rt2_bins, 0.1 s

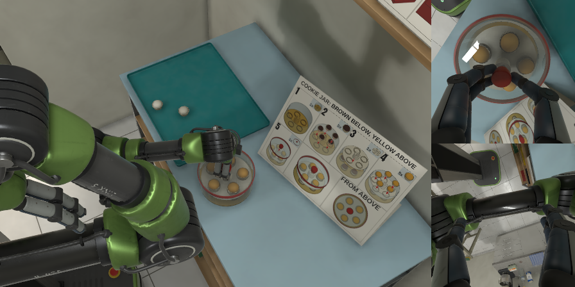R 276 -197 1496, 0 0 -100, 100 0 0, 126, tips 0 -75 146, 12 74 147, -12 74 147. L 620 171 913, 0 0 -100, 50 87 0, 21, tips 0 19 144, 12 -19 145, -12 -19 145. Base. Camera 501 -460 2037, 8 54 -84, 99 -17 -2

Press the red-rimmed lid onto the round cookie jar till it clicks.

0 128 128 128 128 128 128 0 128 128 128 128 128 128 128 128 128 128 128 128 128 128 128 217 128 136 130 128 121 130 128 121 130 128 128 128
